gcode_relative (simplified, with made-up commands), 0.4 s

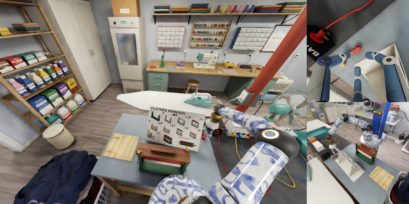R 564 -201 914, 0 0 -100, -37 93 0, 43, tips 0 -30 147, 25 15 146, -26 14 147. Base. Camera 25 162 1625, 77 11 -63, 14 -99 0

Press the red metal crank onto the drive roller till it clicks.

G91 G1 X0.0 Y-0.3 Z-5.4 A0.1 B-0.3 C2.9 S43.7
